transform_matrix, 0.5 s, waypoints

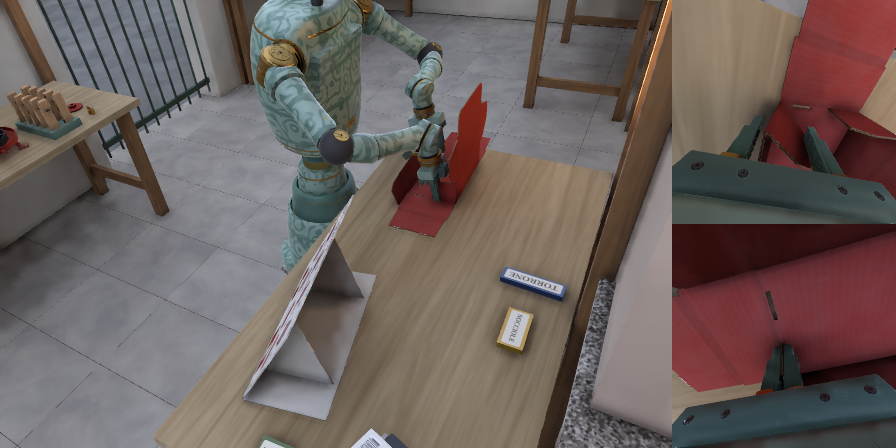R 512 -140 17, 19 0 -98, 1 100 0, 2. L 417 68 40, 26 -8 -96, 97 1 26, 59. Base. Camera 925 -1324 978, -43 64 -64, 87 48 -10
right matrix: -0.981 0.007 0.194 0.512 0.008 1.000 0.000 -0.140 -0.194 0.001 -0.981 0.017; gripper: 0.002
left matrix: 0.008 0.966 0.260 0.417 0.997 0.014 -0.081 0.068 -0.082 0.260 -0.962 0.040; gripper: 0.059
base: 0.000 0.000 0.000

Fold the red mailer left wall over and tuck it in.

right matrix: -0.982 0.002 0.187 0.512 0.002 1.000 -0.004 -0.141 -0.187 -0.004 -0.982 0.004; gripper: 0.000
left matrix: 0.017 0.991 0.133 0.443 0.995 -0.003 -0.102 0.185 -0.101 0.134 -0.986 0.043; gripper: 0.037
